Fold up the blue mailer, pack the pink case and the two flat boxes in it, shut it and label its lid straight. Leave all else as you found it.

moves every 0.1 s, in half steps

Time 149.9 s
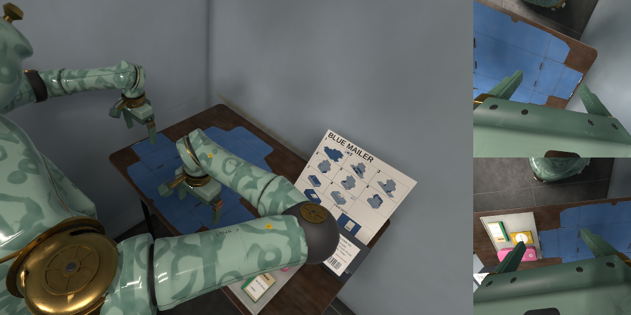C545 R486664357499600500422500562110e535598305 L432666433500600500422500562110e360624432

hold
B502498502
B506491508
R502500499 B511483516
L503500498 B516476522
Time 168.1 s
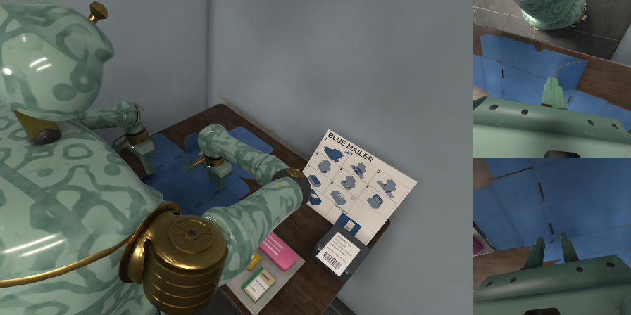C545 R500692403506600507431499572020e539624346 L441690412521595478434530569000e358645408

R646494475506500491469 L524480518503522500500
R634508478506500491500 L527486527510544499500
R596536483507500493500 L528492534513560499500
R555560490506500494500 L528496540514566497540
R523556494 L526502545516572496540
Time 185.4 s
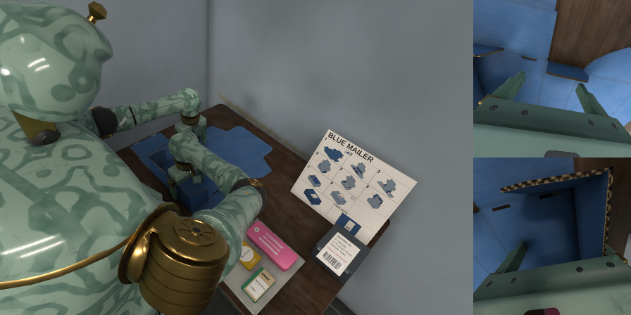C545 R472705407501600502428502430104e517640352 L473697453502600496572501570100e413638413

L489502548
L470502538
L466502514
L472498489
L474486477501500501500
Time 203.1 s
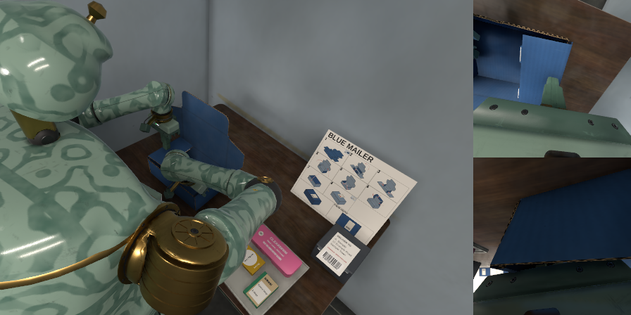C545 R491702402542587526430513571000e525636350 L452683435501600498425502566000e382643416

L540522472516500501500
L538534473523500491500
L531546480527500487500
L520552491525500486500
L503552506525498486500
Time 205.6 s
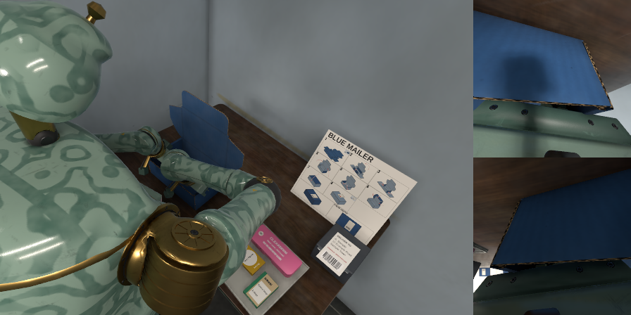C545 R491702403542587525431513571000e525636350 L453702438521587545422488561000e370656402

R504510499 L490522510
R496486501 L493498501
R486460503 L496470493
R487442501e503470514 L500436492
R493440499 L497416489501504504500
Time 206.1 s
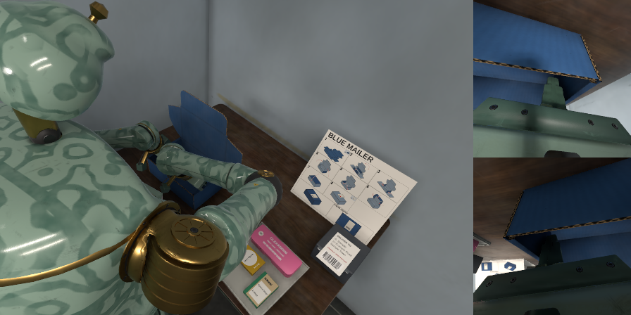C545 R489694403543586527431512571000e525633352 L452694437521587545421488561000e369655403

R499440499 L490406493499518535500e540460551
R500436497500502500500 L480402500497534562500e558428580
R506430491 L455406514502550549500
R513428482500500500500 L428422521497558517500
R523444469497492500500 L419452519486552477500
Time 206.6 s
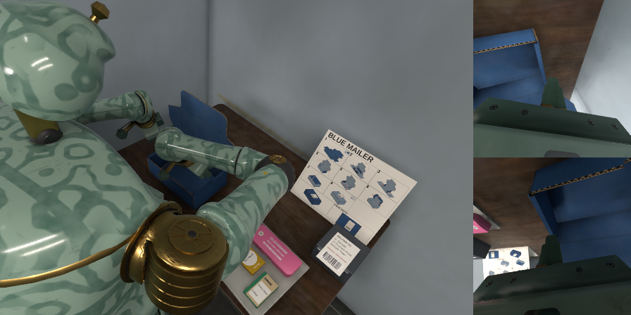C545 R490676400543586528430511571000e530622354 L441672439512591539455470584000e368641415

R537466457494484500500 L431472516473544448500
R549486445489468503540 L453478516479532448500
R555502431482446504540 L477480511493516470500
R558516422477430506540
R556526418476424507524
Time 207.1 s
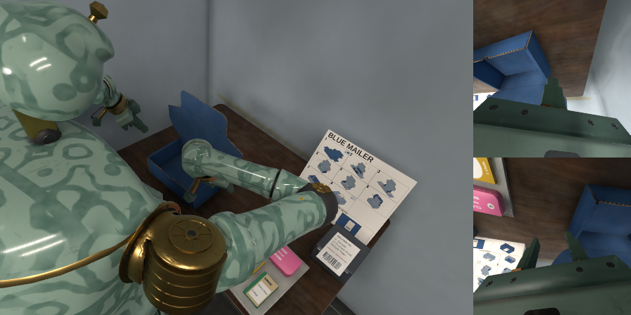C545 R503675384526591532407515532064e550622335 L433668441543587523466492594000e341633407

R551530418476422507500
R546530416476422507500
R545532418476422507500
R541534419479424507500
R537534424479428507500
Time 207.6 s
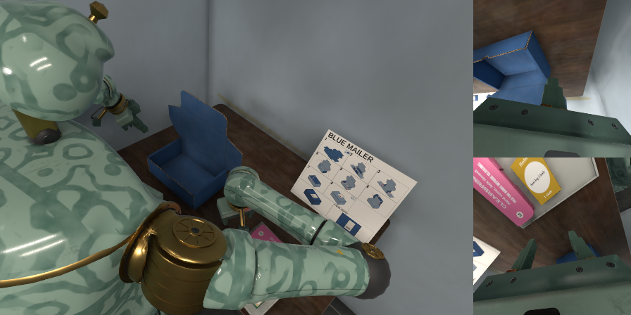C545 R514683362499598522408508462064e563621301 L433668441543587523466492594000e341633406

R535534428480430506500
R532536433483444506500
R530536439489464503500
R525536446494482500500
R518538456
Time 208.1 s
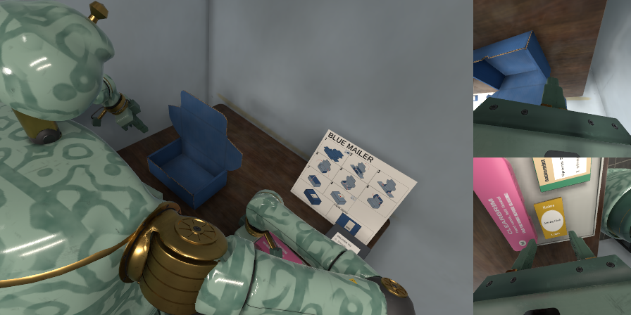C545 R522693347491599510427500432064e565618284 L433668441543587523466492594000e341633407

R513536470
R506528486
R501516496
hold
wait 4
R499498499
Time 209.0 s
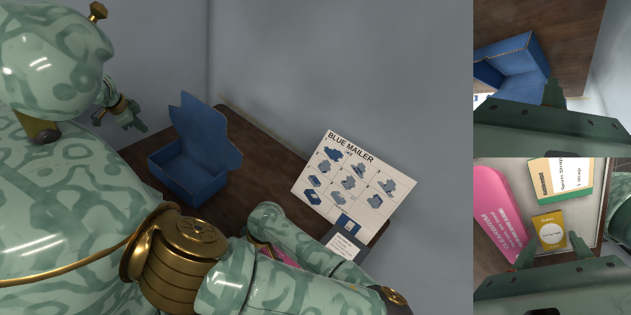C545 R523698344491599510427500432064e564619281 L433668441543587523466492594000e341633407

hold
hold
hold
R503514497500502500500
R503526494500504500500
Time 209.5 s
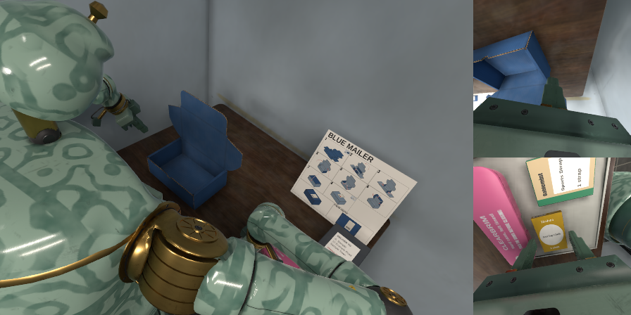C545 R523699343491599510426500433064e564619281 L433668441543587523466492594000e341633407

R501526496
R501514499
hold
hold
R499500499500500500482
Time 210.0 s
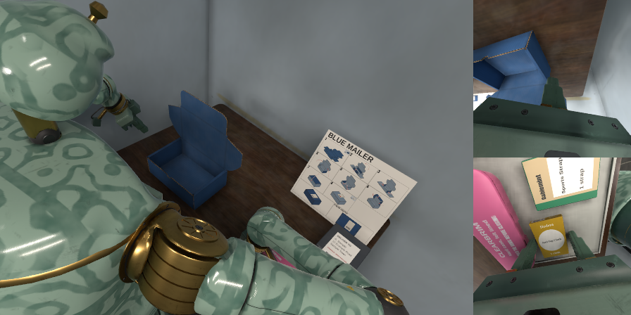C545 R523702343491599510425500433064e564621281 L433668441543587523466492594000e341633407

hold
hold
hold
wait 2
R497468506500500500504
R492436514
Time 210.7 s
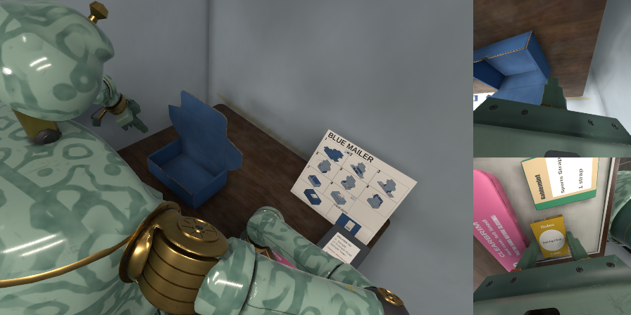C545 R523700343491599510425500433054e564620281 L433668441543587523466492594000e341633407

R482420535499502496500
R475424557496504487500
R468430581489510469500
R459438598486516452500
R449444610486516446500 L499500501
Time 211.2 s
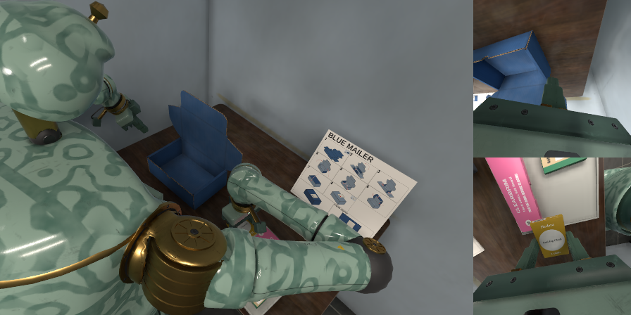C545 R516682359511599503422510438054e563619309 L433668441543587523466492594000e341633407

R440450615489512452500
R427460616494506466500
R415470613499498484500
R406480609504490510500
R399486605509482531500
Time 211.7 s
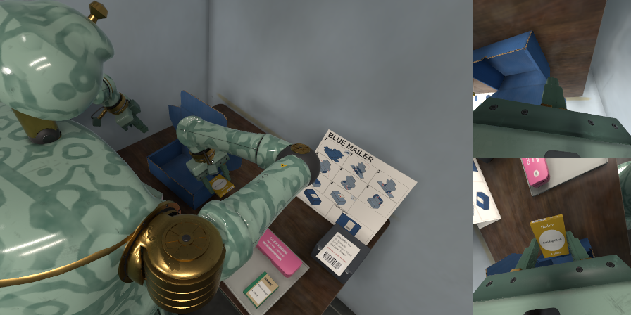C545 R497673389533594497424524439054e538609351 L433668442543587523466492594000e342633407

R396494602510476549500e456566516
R396500599513472558500
R398508596511476551500
R404516594510484535500
R411534587507492518500
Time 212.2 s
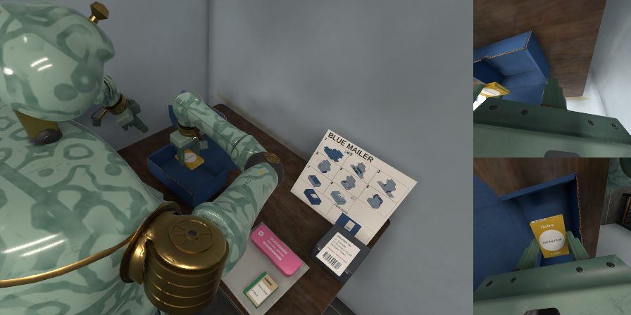C545 R471673416493600506432500426054e522623358 L433668442543587523466492594000e341633407

R424554574
R451576547
R479590524
R499594510
R503584503
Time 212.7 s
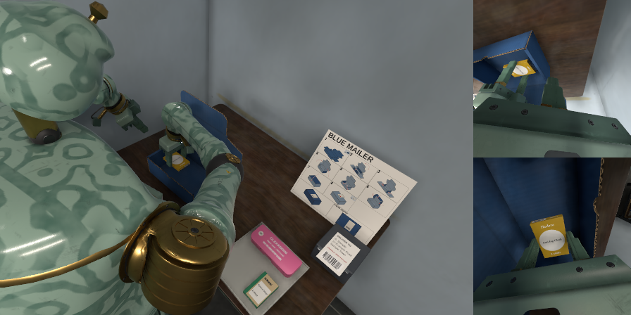C545 R459692427490599508433499426054e502631361 L433668442543587523466492594000e341633407

R503564500
R504542499
R504526499
R503514500
R500506500
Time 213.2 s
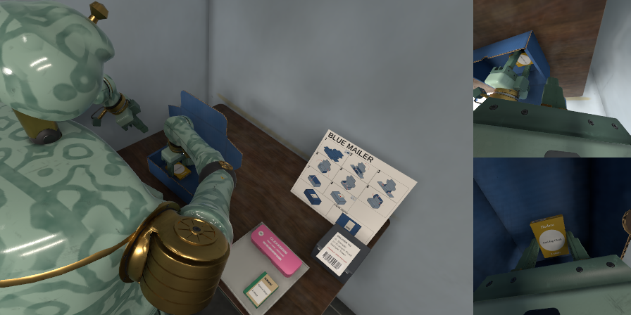C545 R460703427490599509433499426054e498635360 L433668442543587523466492594000e341633407

hold
hold
R501500499
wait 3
R500500497
hold
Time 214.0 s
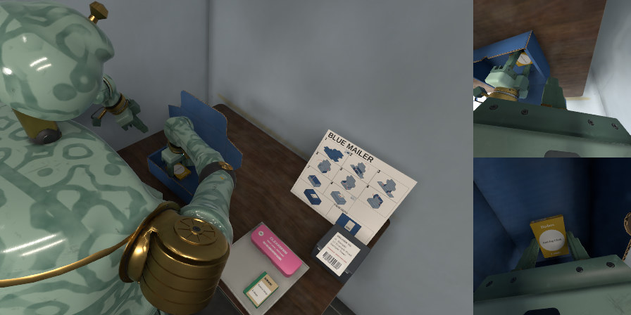C545 R460703427490599509433499426054e498635360 L433668442543587523466492594000e341633407

hold
hold
R500498500500500500511
hold
hold
hold
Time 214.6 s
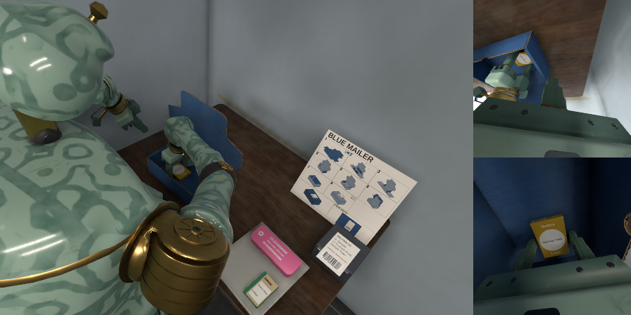C545 R460703427490599509433499426065e498635360 L433668442543587523466492594000e341633407

R499482499
R499450499
R500420497
R501404496
R516402482
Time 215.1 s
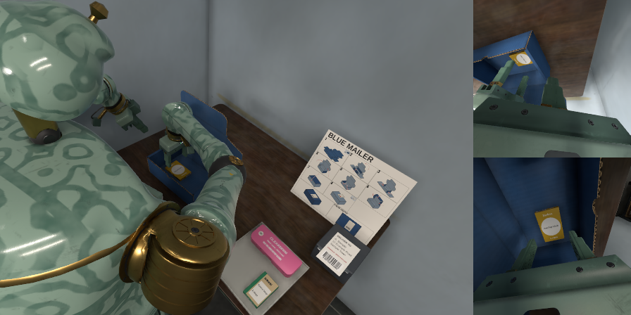C545 R460686426490599509433500426065e504631361 L433668442543587523466492594000e341633407

R539410460
R568432438e607478471
R587456418499500501500
R600478405499502501536
R604494398497504500500
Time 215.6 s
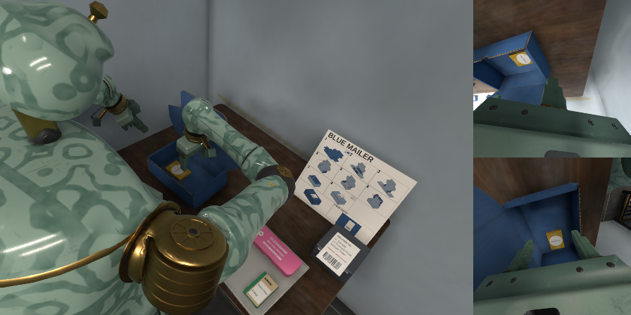C545 R480673407489599511432501426090e531627351 L433668442543587523466492594000e341633406

R604504392497504500500
R601510387497504500500
R599514381497506500500e587506378
R593520375497506500500e575504365
R584524372497506500500e563498357
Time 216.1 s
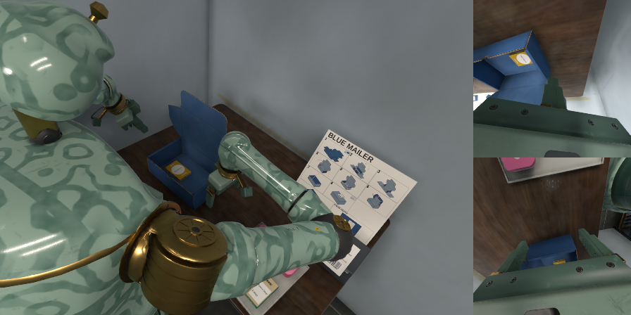C545 R504676377490599511429501430101e556628320 L433668442543587523466492594000e341633407

R577526371497504500500e549490351
R570528370497504500500
R565530373497506500500
R560532377497506500500
R555532382497504500500
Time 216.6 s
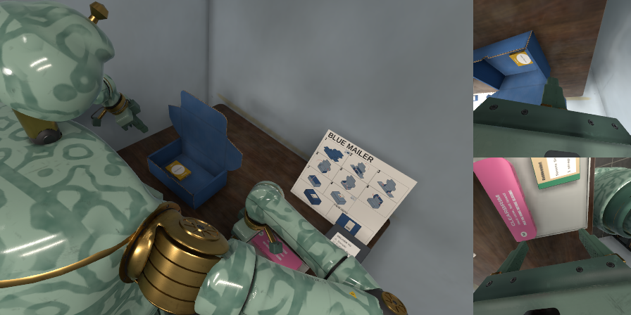C545 R521684344490599511426500433101e563621281 L433668441543587523466492594000e341633407

R551532390
R546532399499502499500
R541536414
R532544428
R521544450
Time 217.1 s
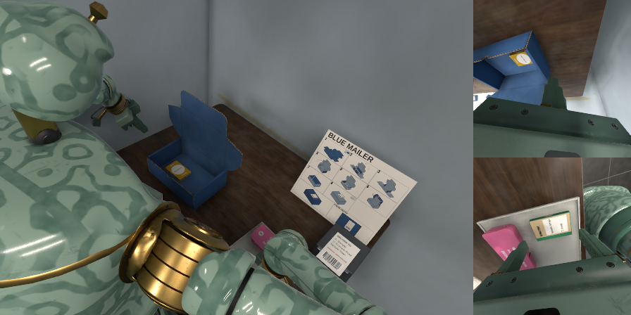C545 R531694322491599510425500434101e560605259 L433668441543587523466492594000e341633407

R510532476
R501518493
hold
R499500501
hold
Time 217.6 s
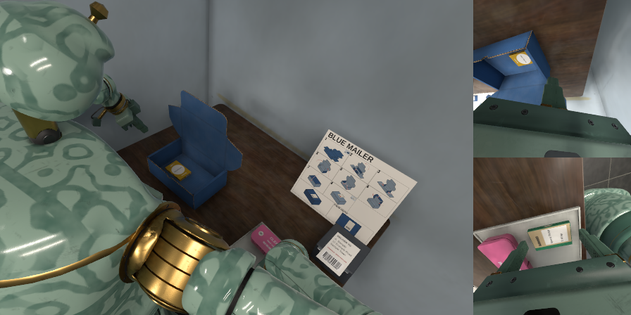C545 R532698320491599510425500434101e560605258 L433668441543587523466492594000e341633407

hold
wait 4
R497502506500502500500
R494508509
R496516507500502500500
R499522501
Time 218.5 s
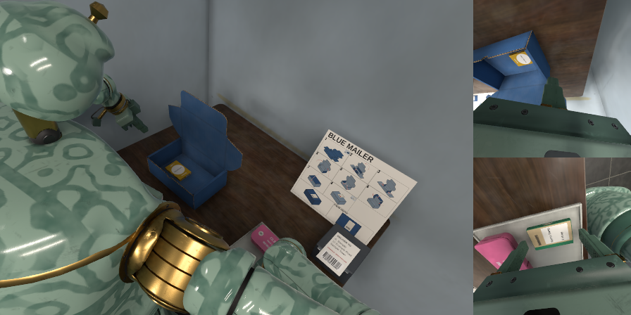C545 R531699322491599510424499435101e560608259 L433668442543587523466492594000e341633407

R500518500
R500512497
hold
hold
R500500500500500500476
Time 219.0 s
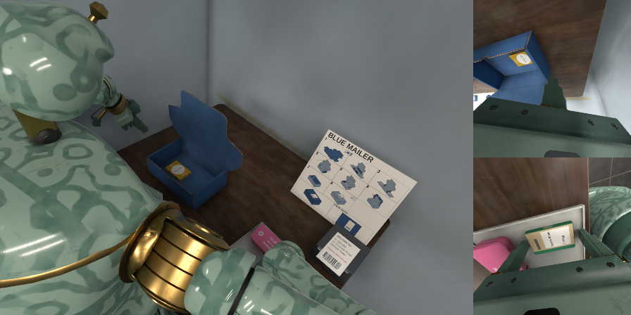C545 R531702322491599510424499435101e560609260 L433668442543587523466492594000e341633407

hold
hold
hold
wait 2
R497470508
R493438518
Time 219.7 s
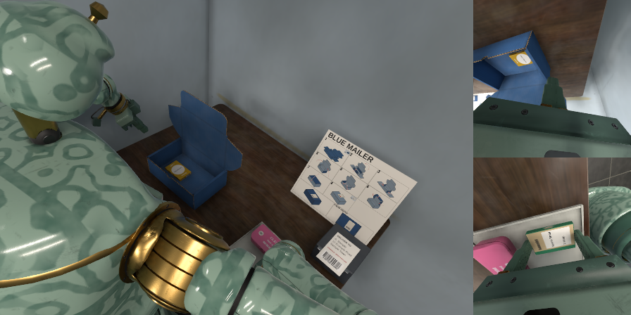C545 R531700322491599510424499435083e560609260 L433668441543587523466492594000e341633407

R482428541497502497500
R472436565490508496500
R463446588475516492500e520580624
R455452602463524486500e515584687
R452456616463522480500e498558723
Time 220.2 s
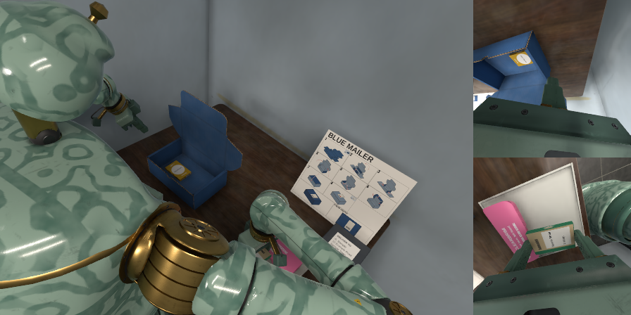C545 R524685339496600495417494444083e564620282 L433668441543587523466492594000e341633407

R448458623466518480500
R442460626477508486500
R437464626491500494500
R431470623508488503500
R427474622523476511500e442516584
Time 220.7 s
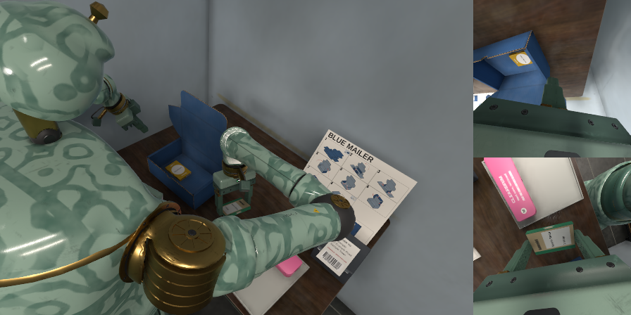C545 R509675372505598479414493449083e554620329 L433668442543587523466492594000e342633407

R418478619534466520500e445542552
R411484612541462524500e445558536
R408494604537468520500e436556538
R407506596527478515500e425546547
R415530585514488508500e417540547
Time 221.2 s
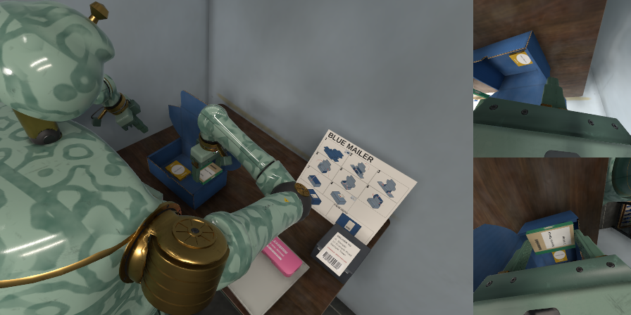C545 R487673401491599506432498427083e537631344 L433668441543587523466492594000e341633407

R430556571508496503500
R456580544
R482594518
R499594504
R503584500
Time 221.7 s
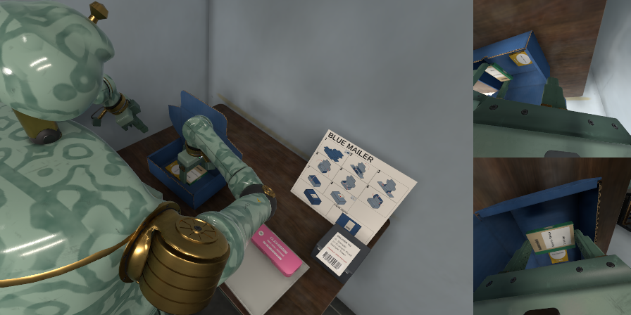C545 R477692412490599508433499426083e522642347 L433668442543587523466492594000e341633407

R503562500
R503542497
R503526497
R503516497
hold
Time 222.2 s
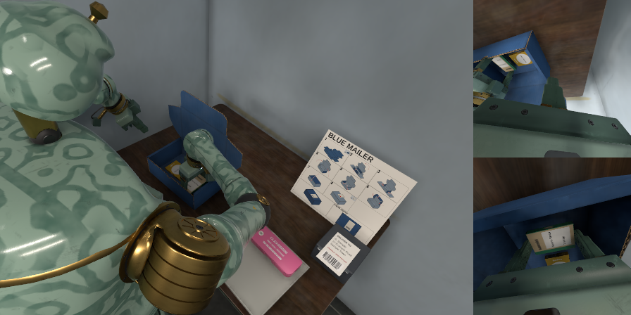C545 R477703412489599509433500426083e520646345 L433668442543587523466492594000e341633407

R501502499
hold
hold
R500500500500500500511
hold
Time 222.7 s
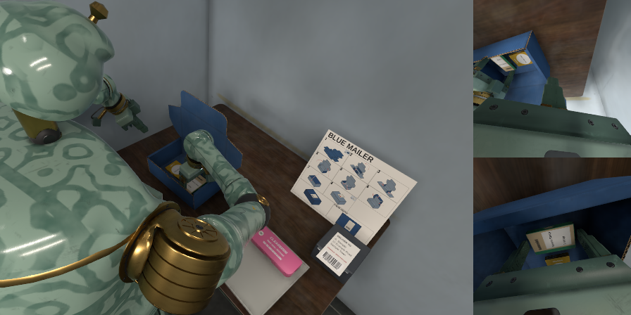C545 R477703412489599509433500426094e520646345 L433668442543587523466492594000e341633407

hold
hold
R500492500
R500462500
R500428497
R500402494
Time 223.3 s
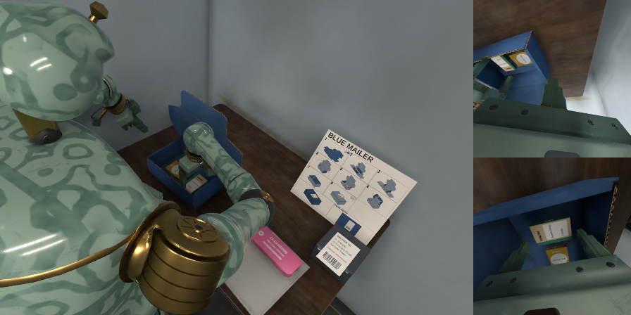C545 R477693412489599510433500426094e522643346 L433668442543587523466492594000e341633407

R507390490
R532398465
R562418438499500501481
R589454413497502500500
R603484399497506500500e596494404
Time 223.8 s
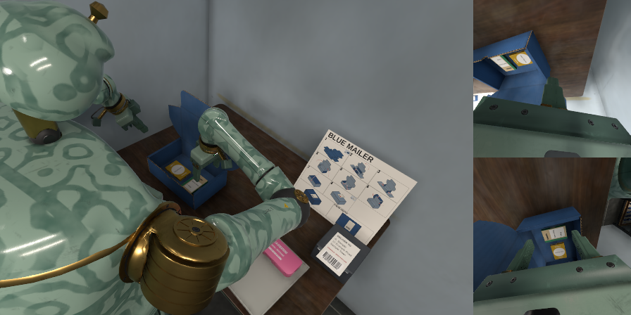C545 R491673397490599510432501426075e539633340 L433668442543587523466492594000e341633407

R611508394497508500500e589506380
R617516394497508500500e579502367
R618522398497508500500
R619526401497508500500
R614530405497506500500
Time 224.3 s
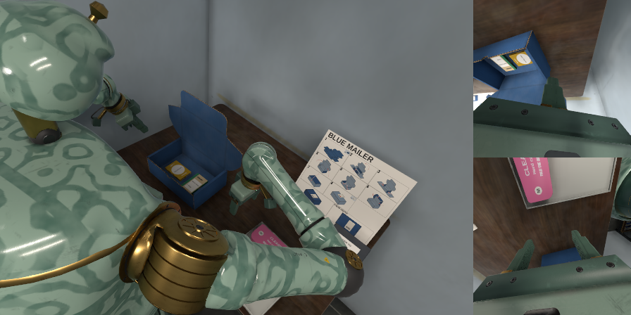C545 R521678371490599510427500432075e558633305 L433668442543587523466492594000e341633406

R609530411499506501500
R599532418500506500500
R587534423
R566542431499502499500
R544548442
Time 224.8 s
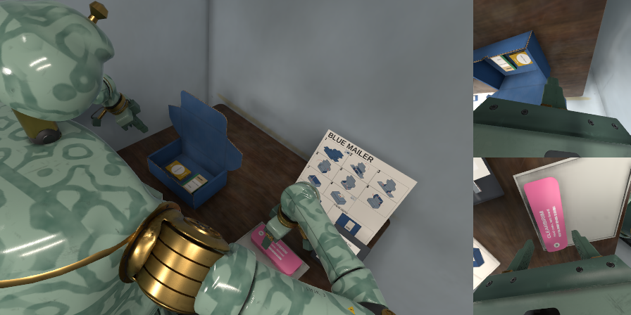C545 R542688351490599510425499434075e562624277 L433668441543587523466492594000e341633406

R521542465
R508526486
R500512497
hold
hold
hold
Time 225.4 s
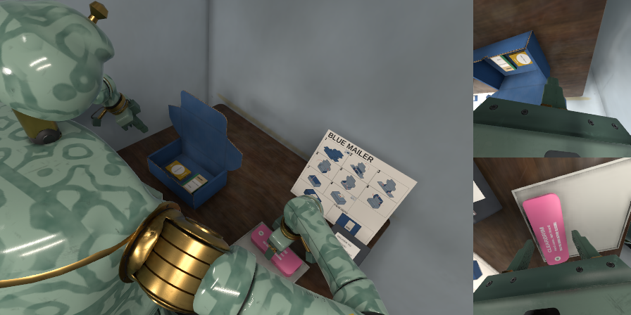C545 R544693348491599510425499434075e561623273 L433668441543587523466492594000e341633407

R496502504
R493508507
R493518504
R497526500
R499530499
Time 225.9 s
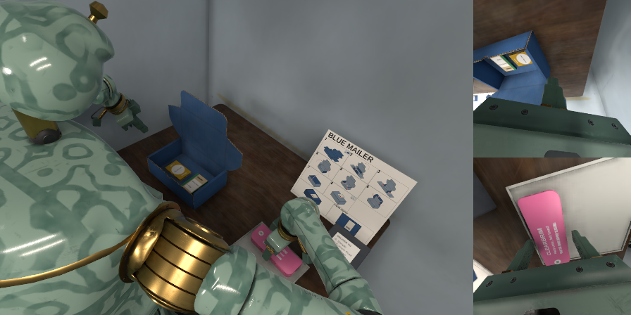C545 R543698349490599510425499434075e560626274 L433668441543587523466492594000e341633407

R499528499
R500520500
R500512500
hold
hold
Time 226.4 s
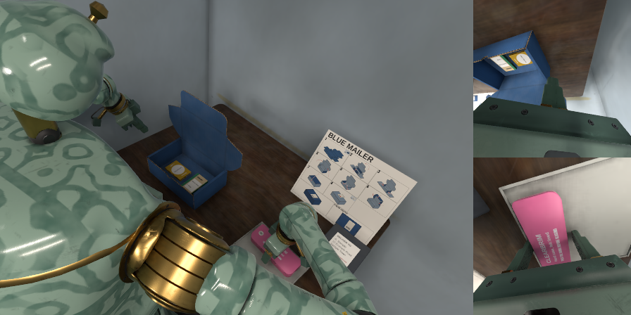C545 R543702349490599510425499434075e559628275 L433668442543587523466492594000e341633407

hold
R500500500500500500475
hold
hold
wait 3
R489466497
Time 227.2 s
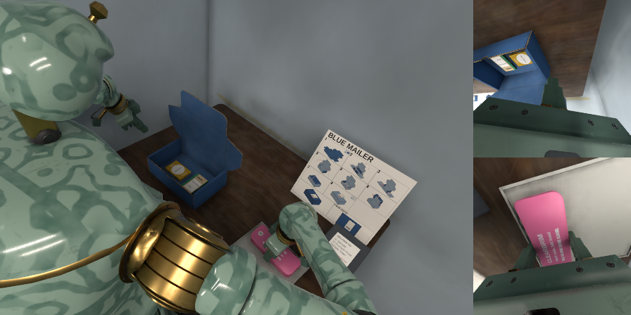C545 R543702349490599510425499434060e559628275 L433668441543587523466492594000e341633407

R477434500
R460416517
R445418538500498500500
R428426561500496500500
R418434579500494500500
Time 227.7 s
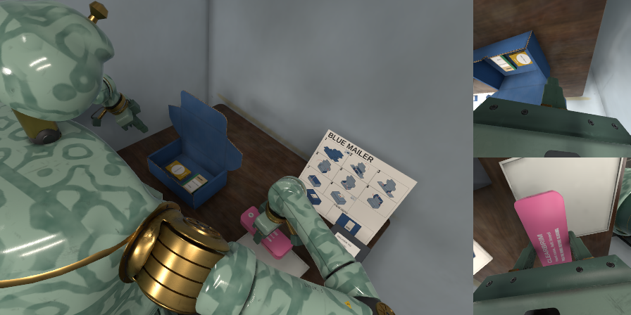C545 R532683356491599510425500433060e561627282 L433668441543587523466492594000e341633407

R408446592500494500500
R401456599500494500500
R396468602500492500500e457522649
R391476604501492501500
R389484604501492501500
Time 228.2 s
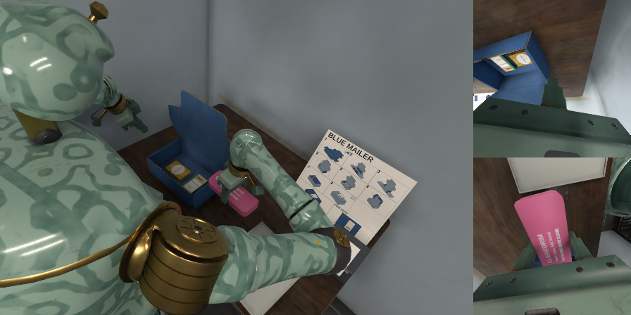C545 R507673382490599509430499429060e553633320 L433668442543587523466492594000e342633407

R389490604503494500500
R390498602503494500500e404504613
R394504601e394508598
R400516595
R410532585503498500500
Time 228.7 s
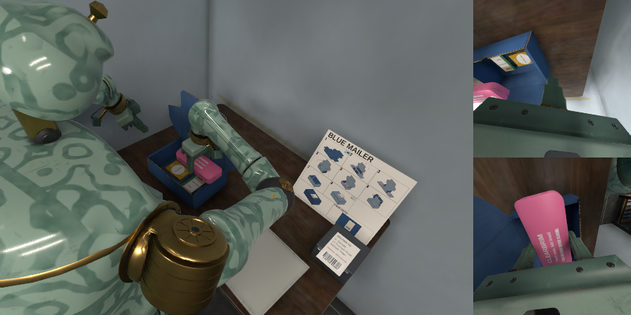C545 R479673409490599508433499426060e529633349 L433668442543587523466492594000e342633407

R432560562
R459582538
R486592517
R500586506
R503566500
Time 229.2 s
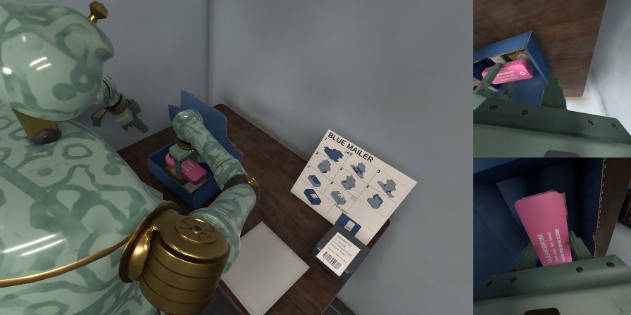C545 R469692419490599508433499425060e512640353 L433668442543587523466492594000e341633407

R504544499
R503526497
R503514497
R501508499
hold
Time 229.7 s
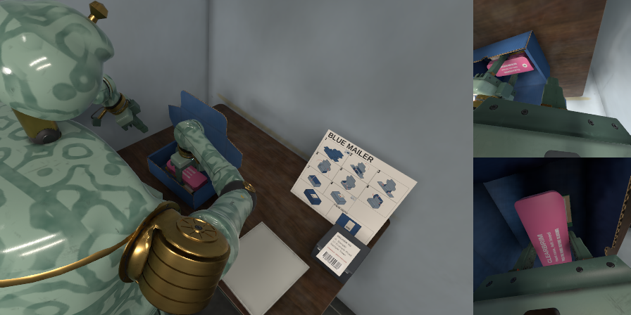C545 R469699419490599509433500426060e511642352 L433668442543587523466492594000e341633406

hold
hold
R501498499500500500510
R500498500500500500509
hold
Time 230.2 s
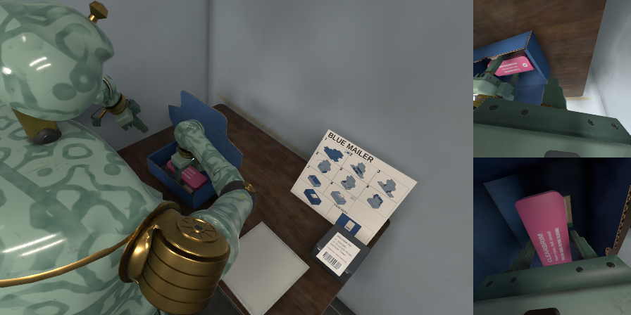C545 R469699419490599509433500426069e511642352 L433668442543587523466492594000e341633406

R499500499
R500480497
R501446499
R500414500514498494500
R503394497538496484500
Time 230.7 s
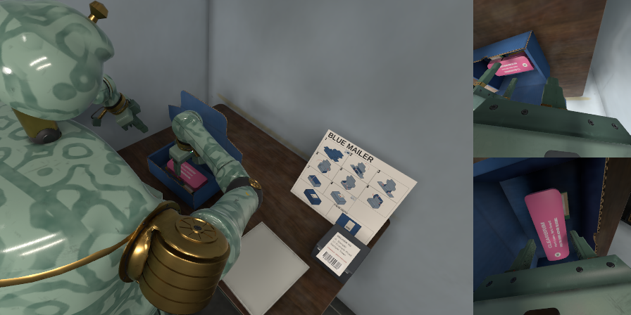C545 R469687419493598516434507425069e515640352 L433668442543587523466492594000e341633406

R506382486564494473500
R510372473579492466500e559496472
R511364463582490463460e548498474
R514358460576490463460
R520354472561492464460
